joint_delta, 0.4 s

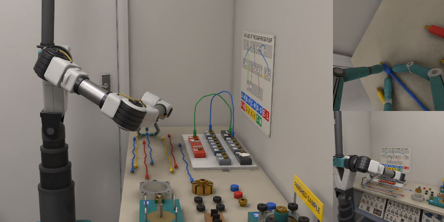R joints 65 33 -86 104 -93 41 -32, 424 171 15, -2 74 -67, 2 -67 -74, 20, tips 0 -18 199, 15 7 199, -14 7 199. Torso joints 309. Base. Camera 351 -1933 583, 8 97 -21, 100 -8 0

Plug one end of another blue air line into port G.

R494499499493502497492503t500499500i501504501m499504501 B500500500
